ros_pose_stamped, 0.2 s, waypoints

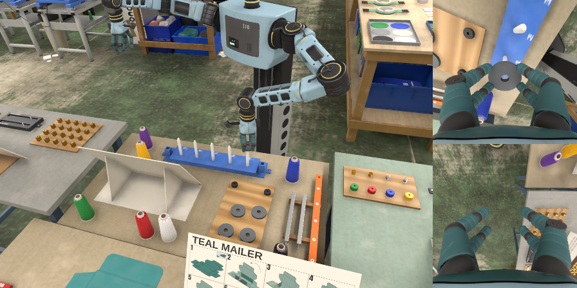R 435 -480 410, 0 0 -100, 86 51 0, 49, tips 19 -33 131, 19 33 131, -19 33 131, -19 -33 131. L 332 232 146, 1 0 -100, -65 -76 0, 37, tips 19 25 130, 19 -28 130, -19 -27 131, -19 29 130. Base. Camera 1046 900 968, -49 -59 -64, -73 68 -7
right_pose: {position: {x: 0.4350, y: -0.4799, z: 0.4100}, orientation: {x: 0.495, y: 0.869, z: 0.000, w: 0.001}}
right_gripper: {position: 0.0492}
right_thumb: {thumb_x: 0.0186, thumb_y: -0.0326, thumb_z: 0.1308}
right_index: {index_x: 0.0186, index_y: 0.0328, index_z: 0.1310}
right_middle: {middle_x: -0.0186, middle_y: 0.0328, middle_z: 0.1310}
right_ring: {ring_x: -0.0186, ring_y: -0.0328, ring_z: 0.1310}
left_pose: {position: {x: 0.3323, y: 0.2320, z: 0.1458}, orientation: {x: -0.939, y: 0.344, z: -0.003, w: 0.001}}
left_gripper: {position: 0.0371}
left_thumb: {thumb_x: 0.0191, thumb_y: 0.0253, thumb_z: 0.1303}
left_index: {index_x: 0.0186, index_y: -0.0280, index_z: 0.1305}
left_middle: {middle_x: -0.0186, middle_y: -0.0271, middle_z: 0.1307}
left_ring: {ring_x: -0.0186, ring_y: 0.0292, ring_z: 0.1303}
base: {forward: 0.0000, left: 0.0000, turn_left: 0.000}

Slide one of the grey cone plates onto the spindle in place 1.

right_pose: {position: {x: 0.4349, y: -0.4800, z: 0.4100}, orientation: {x: 0.495, y: 0.869, z: 0.000, w: 0.001}}
right_gripper: {position: 0.0495}
right_thumb: {thumb_x: 0.0186, thumb_y: -0.0328, thumb_z: 0.1308}
right_index: {index_x: 0.0186, index_y: 0.0332, index_z: 0.1311}
right_middle: {middle_x: -0.0186, middle_y: 0.0332, middle_z: 0.1311}
right_ring: {ring_x: -0.0186, ring_y: -0.0331, ring_z: 0.1311}
left_pose: {position: {x: 0.3333, y: 0.2315, z: 0.1406}, orientation: {x: -0.939, y: 0.344, z: -0.003, w: 0.001}}
left_gripper: {position: 0.0223}
left_thumb: {thumb_x: 0.0188, thumb_y: 0.0145, thumb_z: 0.1277}
left_index: {index_x: 0.0186, index_y: -0.0162, index_z: 0.1274}
left_middle: {middle_x: -0.0186, middle_y: -0.0089, middle_z: 0.1258}
left_ring: {ring_x: -0.0186, ring_y: 0.0174, ring_z: 0.1274}
base: {forward: 0.0001, left: 0.0000, turn_left: 0.000}
